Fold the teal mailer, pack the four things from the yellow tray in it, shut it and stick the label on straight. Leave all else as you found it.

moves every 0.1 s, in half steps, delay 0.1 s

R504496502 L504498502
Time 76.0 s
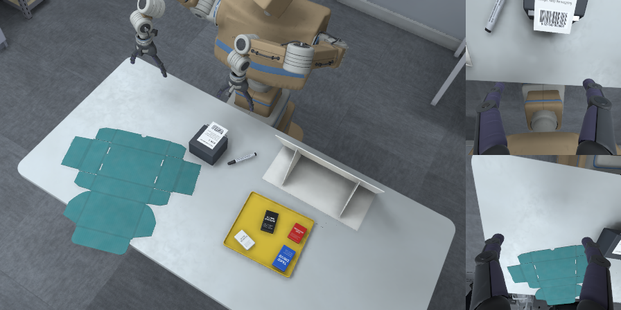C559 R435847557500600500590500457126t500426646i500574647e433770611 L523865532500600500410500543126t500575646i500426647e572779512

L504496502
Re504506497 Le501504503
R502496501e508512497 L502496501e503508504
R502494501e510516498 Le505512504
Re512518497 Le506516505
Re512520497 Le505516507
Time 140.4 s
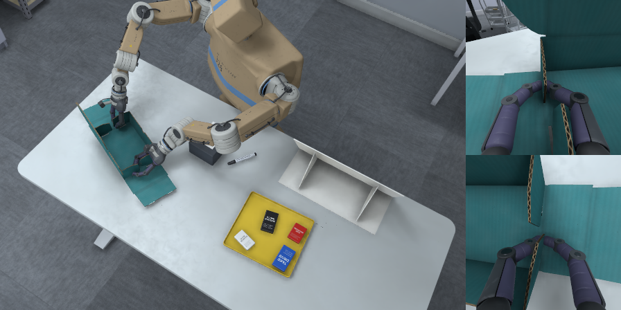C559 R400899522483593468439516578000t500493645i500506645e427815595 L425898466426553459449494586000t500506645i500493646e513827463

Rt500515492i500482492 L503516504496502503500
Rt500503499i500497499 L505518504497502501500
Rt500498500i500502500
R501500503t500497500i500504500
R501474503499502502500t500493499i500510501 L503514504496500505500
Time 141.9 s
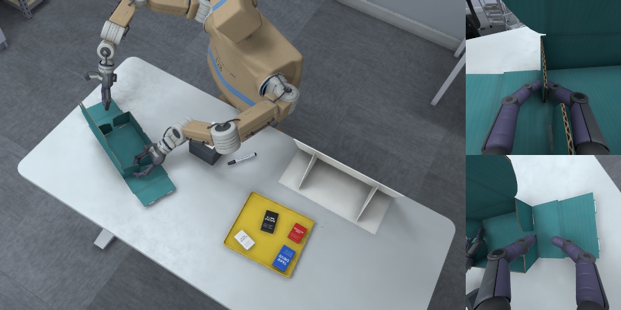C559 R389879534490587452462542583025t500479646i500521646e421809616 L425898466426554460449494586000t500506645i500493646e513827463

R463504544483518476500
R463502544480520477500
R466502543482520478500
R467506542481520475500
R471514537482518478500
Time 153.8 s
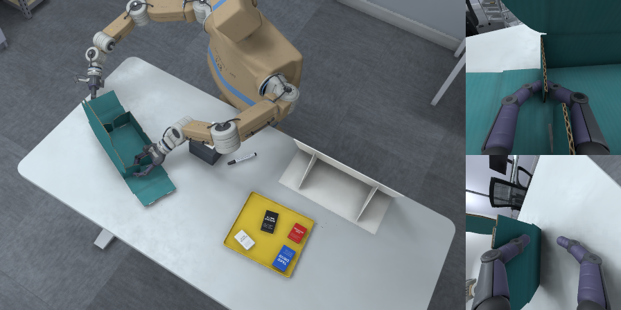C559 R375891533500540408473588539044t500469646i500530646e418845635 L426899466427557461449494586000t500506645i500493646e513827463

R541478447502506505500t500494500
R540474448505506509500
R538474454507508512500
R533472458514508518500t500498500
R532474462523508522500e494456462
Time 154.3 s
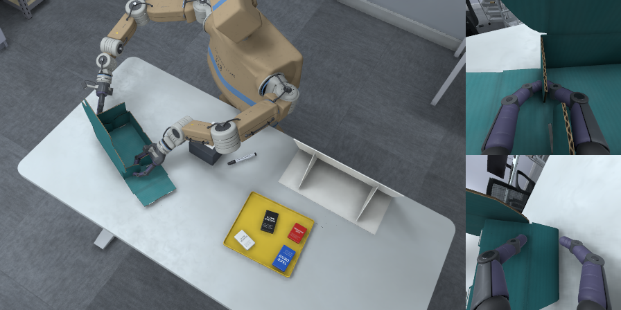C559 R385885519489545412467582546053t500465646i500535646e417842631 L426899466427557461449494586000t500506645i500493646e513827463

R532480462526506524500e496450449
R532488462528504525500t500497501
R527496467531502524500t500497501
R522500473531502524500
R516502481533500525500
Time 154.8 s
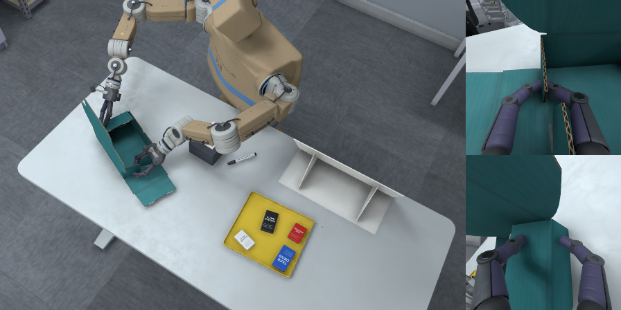C559 R391883510474561425454560565056t500462646i500535646e417830617 L426899466427557461449494586000t500506645i500493646e513827463

R510506489533500523500
R509508491533500523500t500501500
R508510493532500522500t500503500i500495500
R507514495532502522500t500508499i500489499
R505518494531502524500t500512498i500482497
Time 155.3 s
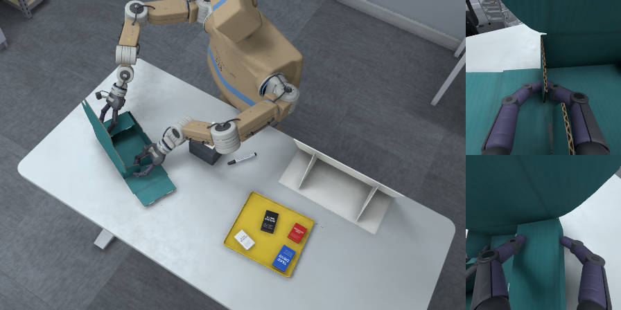C559 R393885509460573444444529578054t500464646i500535646e423822601 L426899466427557461449494586000t500506645i500493646e513827463

R507522495530502526500t500509498i500486497
R507522495528502525500t500503499i500492499
R507518495517500515500t500498500i500496500
Rt500495501i500498500 L505514504
Rt500495501i500498500 L505514504496502505500
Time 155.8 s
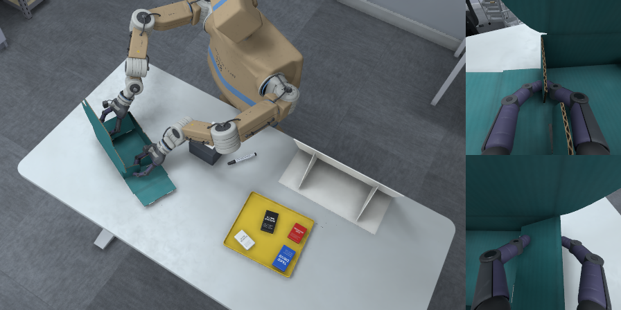C559 R393889508447574458442505581047t500470645i500533646e429820590 L426899466427557461449494586000t500506645i500493646e513827463

Rt500496501i500498500
Ri500498500 L505514504
Rt500498500i500499500
R504504502t500501500i500497500
R501510503504500500500t500506499i500488498
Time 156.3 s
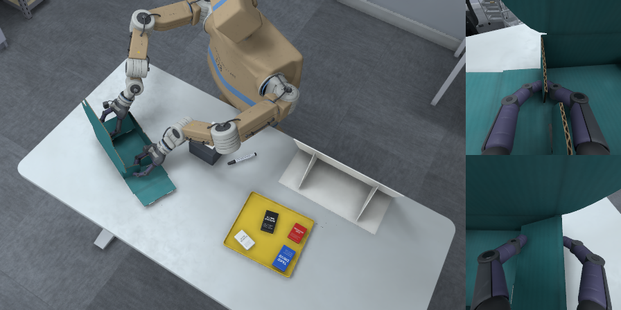C559 R393889508447574458442505581054t500465646i500536646e429821589 L426899466427557461449494586000t500506645i500493646e513827463

R500516504508500502500t500515497i500475494
R500518504510500503500t500525493i500462487
R500520504508500502500t500526491i500459483
R504520502507500499500t500520493i500460483
R507520499504500495500t500511497i500467487
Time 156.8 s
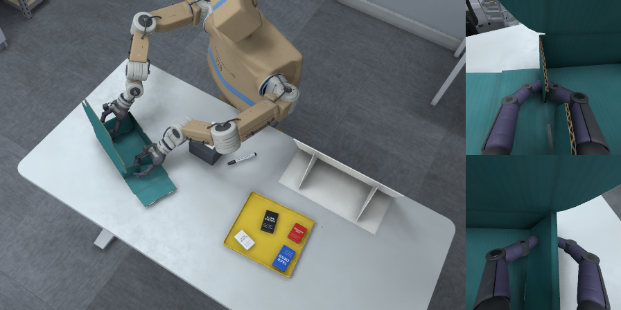C559 R391892510444575464443497582014t500488640i500519642e431822586 L426899466427557461449494586000t500506645i500493646e513827463

R510520498503498493500t500501501i500479494
R509522500502498492500t500499502i500486497
R506524501503500493500t500497502i500489498
R504520502504500495500t500500501i500488497
R502516501505500498500t500509497i500478492
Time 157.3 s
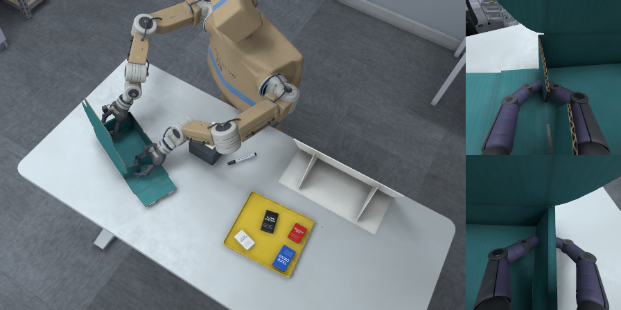C559 R391896511447577466443497582017t500484643i500518644e431823586 L426899466427557461449494586000t500506645i500493646e514827463

R501514503507500499500t500511495i500478491
Rt500514494i500476490
R501512503501500498500t500516493i500472488
R499510506491500491500t500520491i500466483
R497506510483498485500t500520490i500466482
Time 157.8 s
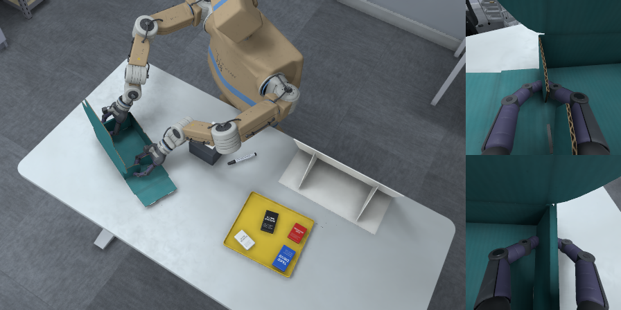C559 R390896511448578466443498582010t500488642i500514643e430824586 L426899466427557461449494586000t500506645i500493646e513827463

R497506510482498482500t500520490i500466482
R502502505483500485500t500518491
R502502505486500489500
R502502505489500490500
R502502505493500492500t500520488i500471484
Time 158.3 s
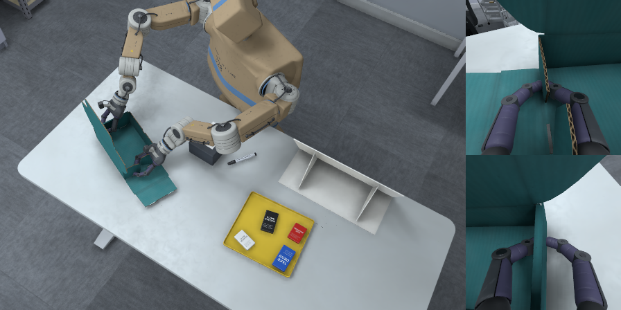C559 R390896512455577455443514581003t500490642i500509642e425825595 L426899466427557462450494586000t500506645i500493646e514827463

hold
hold
hold
R504502502502502514500t500516492i500479490
R505502503502502528500t500512494i500483493
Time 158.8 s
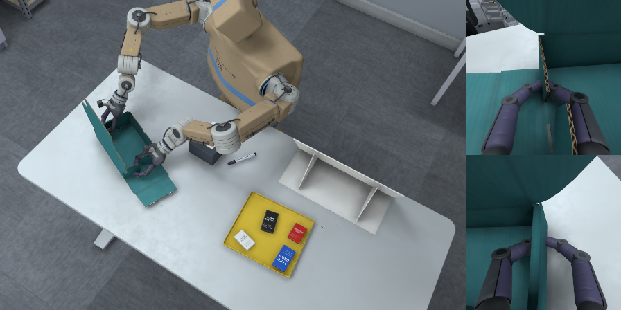C559 R390896512453576454443514581003t500489642i500509642e424825597 L426899466427557461450494586000t500506645i500493646e514827463

R505502503500502527500t500510495i500487495
R505504503500502522500t500508496i500489496
R504504502501502521500t500507497i500491497
R504506502499500520500i500492498
R504508502496500522500t500509496i500491497
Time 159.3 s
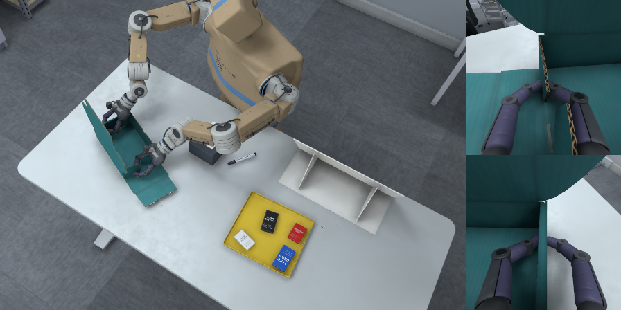C559 R390896512437563455442501581004t500489643i500510644e426827594 L426899466427557462450494586000t500506645i500493646e514827463

R503510504495500524500t500509497
R505514504491500522500i500491497
R505518504490500520500t500506498i500488495
R505522504492502516500t500506498i500487495
R503522504493502514500
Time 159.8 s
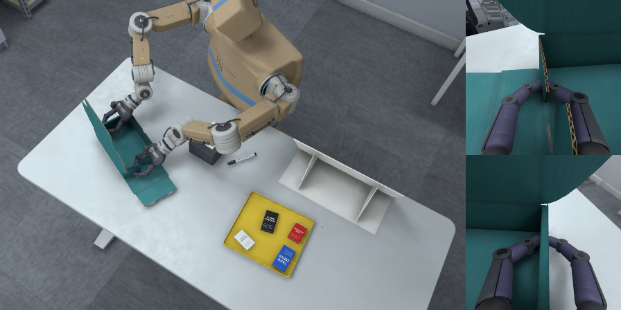C559 R390895512432556453442497581005t500489644i500510645e426827593 L426899466427557461449494586000t500506645i500493646e513827463

R503514504493500505500
R504508502496500498500
R504506502496500500500t500507498
R504504502496500505500
hold
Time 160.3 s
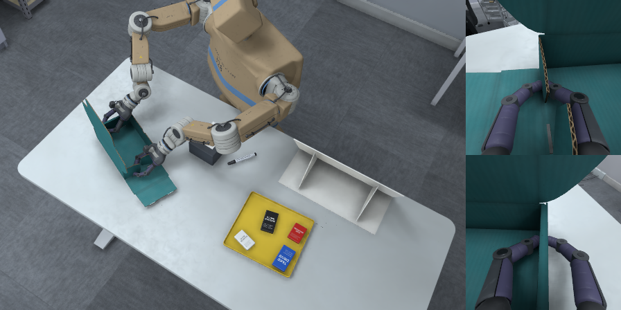C559 R390895513434559453442500582004t500488645i500510645e425827594 L426899466427557462450494586000t500506645i500493646e514827463

hold
Lt500483491i500526485
Lt500494497i500510496
Lt500501500i500499500
Lt500503500i500497500
Lt500504500i500495500
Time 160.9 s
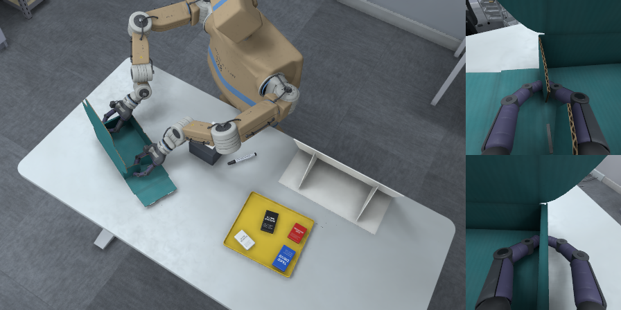C559 R390895513434558453442500582004t500488645i500510645e425827594 L426899466427557462450494586000t500508646i500493646e514827463

Lt500513500i500487500
hold
Lt500508500i500490500
Li500493500
R502506501 Li500494501
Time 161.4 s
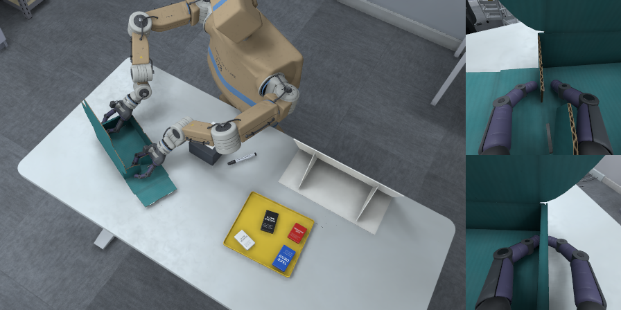C559 R390895513434558453442500582004t500488645i500510645e425827594 L426899467428558462450493586023t500521646i500482646e514826463

hold
hold
L502506501496500505500
L502480501504500497500
L500450500512498488500
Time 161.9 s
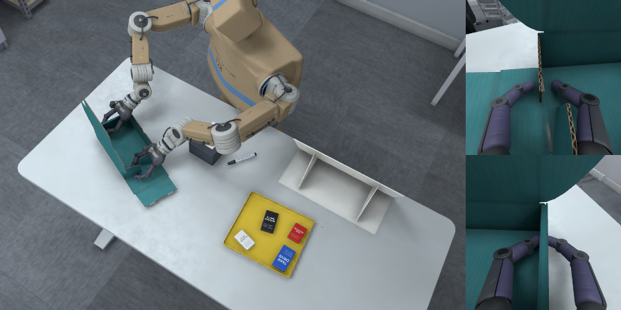C559 R390895513434558453442500582004t500489645i500510645e425827594 L426899467428559463450493586026t500521646i500478646e514826463

L498422499518498482500i500501500
L504418497522498477500i500503500
L511430490527496480500
L519450483529494485500
L528468474532492493500
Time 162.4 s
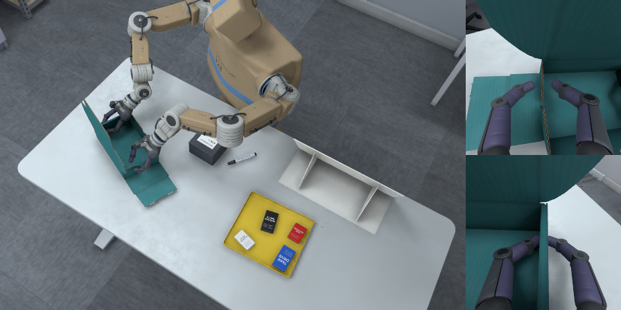C559 R390895513434558453442500582004t500489645i500510645e425827594 L428881465441578477445483582026t500521646i500479647e518813461

L535484468534488499500
L541494466535486501500
L544498464536486504500
L543500461534488503500
L543502461534488503500
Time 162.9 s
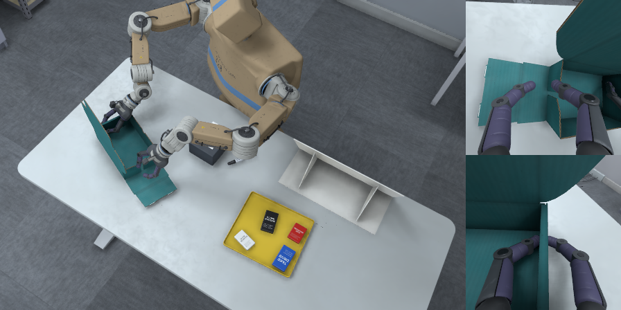C559 R390895513434558453442500582004t500489645i500510645e425827594 L437880456442581494438461568025t500521646i500479647e529815452

L542500463534486503500
L544502464534486503500
L542500463534486503500
L542502463534488503500
L542504465537486502500
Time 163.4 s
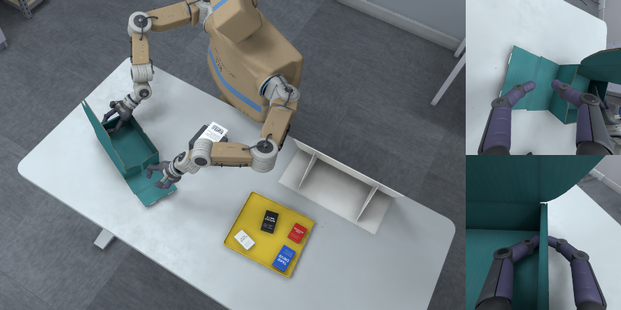C559 R390895513434558453442500582004t500489645i500510645e425827594 L449880445439578514432439541025t500521646i500479647e547822442

L537512469532488502500
L533536469521492501500
L530562470
L517568484e504528500
L502556501
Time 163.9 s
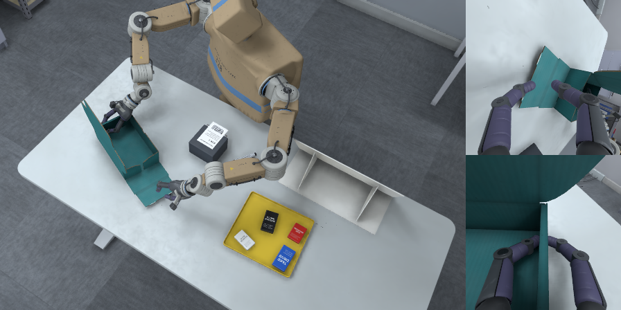C559 R390895512434558453442500582004t500489645i500510645e425827594 L457892437437574523430433526025t500521646i500479647e554830440

L498530508
L499510506
hold
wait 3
L499496502
L496496503
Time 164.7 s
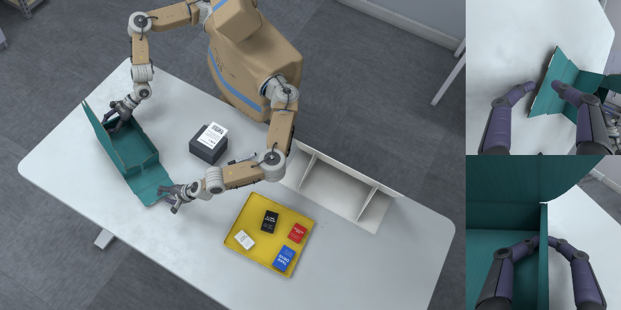C559 R390895513434558453442500582004t500489645i500510645e425827594 L457896438437574523430433526025t500521646i500479647e553832440

hold
hold
hold
L500500509
L498502514500498500500
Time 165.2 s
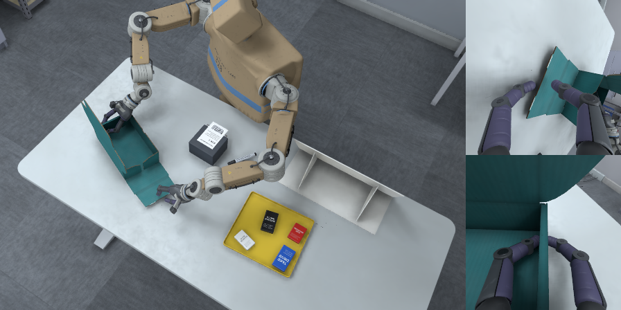C559 R390895513434558453442500582004t500489645i500510645e425827594 L456896439437574523430433526025t500521646i500479647e553832440

L493500519
L490496520
L491494518
L493490514
L494486513
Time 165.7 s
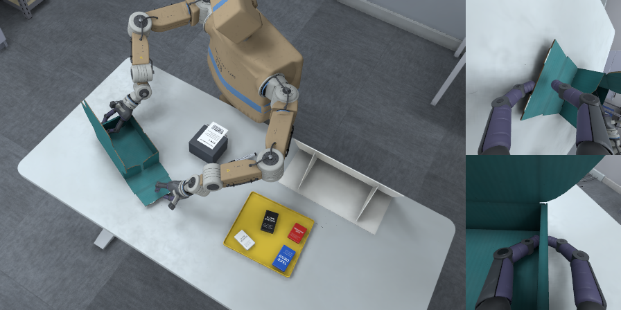C559 R390895513434558453442500582004t500489645i500510645e425827594 L454896442437574523430433525025t500521646i500479647e552832440

L494484513
L491480514
L490480515499502502500t500496500i500504500
L495488515492510507500t500497499i500506498
L501498512485518513500t500493498i500513496
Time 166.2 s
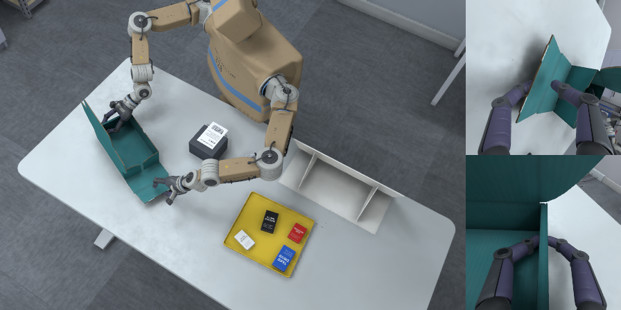C559 R390895513434558453442500582004t500489645i500510645e425827594 L452893446436574523432432529021t500519646i500481647e551831441

L505504509482522514500t500490496i500518493
L504506511480524515500i500516493
L502506510480524515500t500492497i500513495
Rt500507496i500488495 L500506513481524515500t500507504i500488505
L495508520488520516500t500509504i500485506
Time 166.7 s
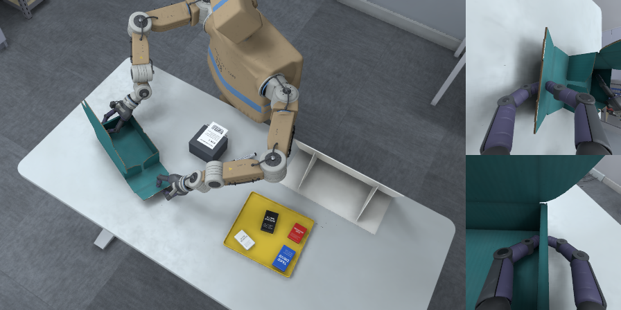C559 R390895512434558453442500581004t500489645i500510645e425827594 L452895447432569525450432553002t500511643i500493643e555833440

L489510528495514515500t500511505i500484506
L485510531505508513500t500503501i500490503
L483508532510502511500t500494500i500503501
L490510522t500492499i500503499
L497512510t500493500i500502499
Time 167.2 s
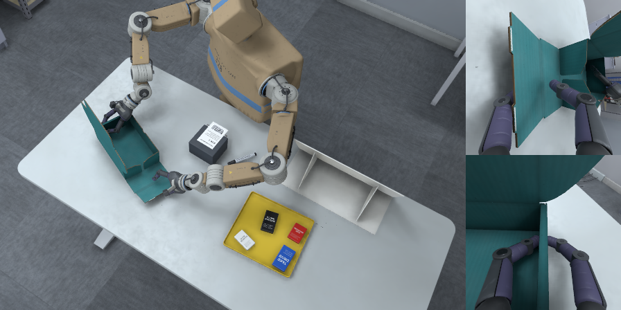C559 R390895512434558453442500581004t500488644i500510645e425827594 L449897454427561530462426555017t500516647i500483648e555837440

L501510503t500494499
L502510501t500494500i500497500
L503510499503500499500t500494500
Lt500499500i500498501
L502508501t500497497i500503499
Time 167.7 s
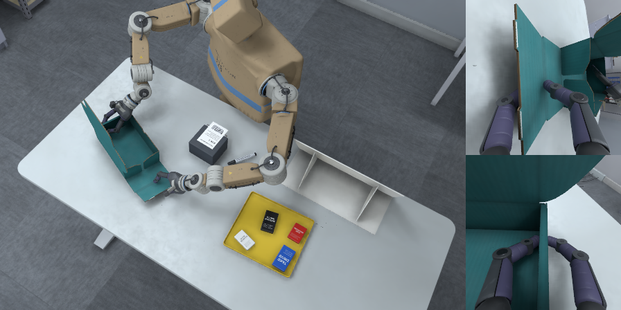C559 R390895512434558453442500581004t500488644i500509645e425827594 L449897454427561530462426555002t500507647i500489645e554838440

L501506503t500492495i500510496
L498492508495500496500t500487493i500513494
L493474514487500489500t500488494
L488458521478500485500t500490496i500511496
L486452524474500481500t500491496i500514494
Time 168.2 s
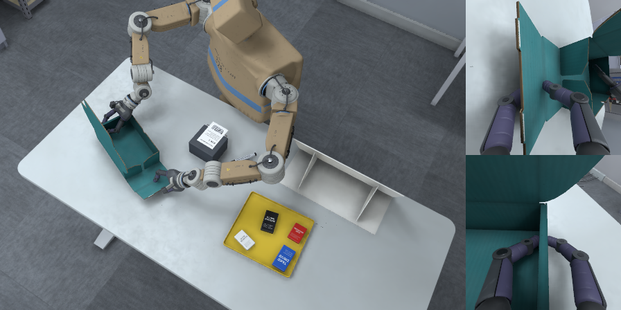C559 R390895512434558453442500581004t500488644i500509645e425827594 L448894455431568525457434561000t500505644i500490645e551833441

L485458526472500480500i500516493
L485464526470500479500
L485468526470500479500
L485472526470500479500
L482472529471500477500
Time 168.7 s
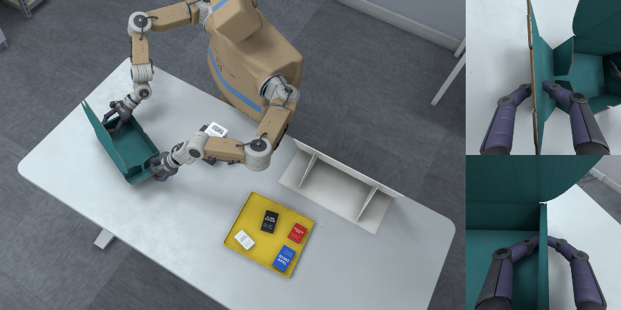C559 R390895512434558453442500581004t500488644i500509645e425827594 L444886460444583505447460575000t500505645i500490645e536819447

L478472536471500477500
L474474541470500479500
L472478544470500479500
L471482546472498480500
L476488542475498483500
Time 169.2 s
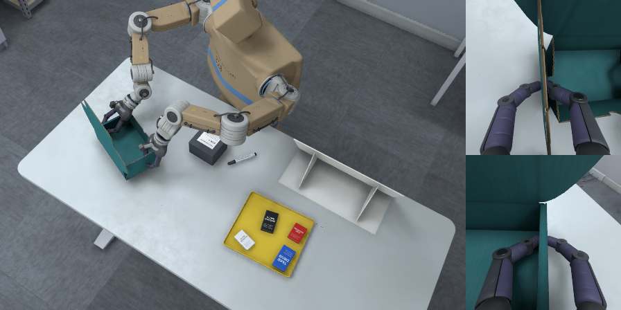C559 R390895512434558453442500581004t500488644i500509645e425827594 L438881468459590485443488582000t500505645i500491644e519810462

L484492528485500490500
hold
Lt500492496i500512495
Lt500496498i500506498
Lt500498499i500503499
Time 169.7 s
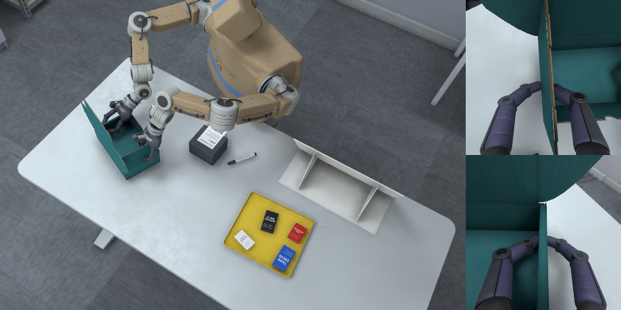C559 R390895513434558453442500581004t500488644i500509645e425827594 L436880472465591476443499582000t500507646i500490645e510807474

Lt500499500i500501500
Lt500501500i500499500
Lt500503500i500498500
Lt500505500i500496500
Lt500519500i500482500
Lt500519500i500478500
Li500477500
